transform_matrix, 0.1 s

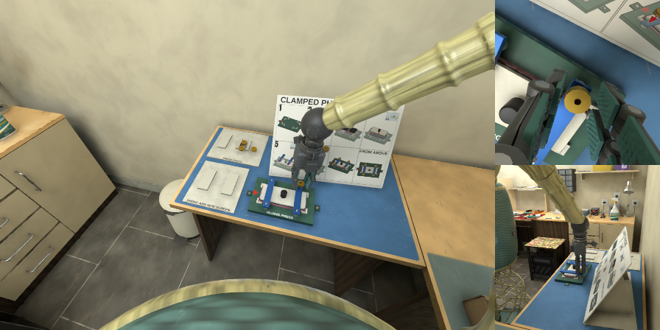R 596 -186 68, 0 0 -100, 0 -100 0, 33. Base. Head 0 46. Camera 131 -1 622, 70 0 -72, 0 -100 0
matrix: 1.000 -0.003 0.000 0.596 -0.003 -1.000 0.002 -0.186 0.000 -0.002 -1.000 0.068; gripper: 0.033
base: 0.000 0.000 0.000
head: 0.000 0.798

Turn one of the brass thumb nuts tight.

matrix: 0.893 0.451 -0.001 0.596 0.451 -0.893 0.002 -0.186 0.000 -0.003 -1.000 0.068
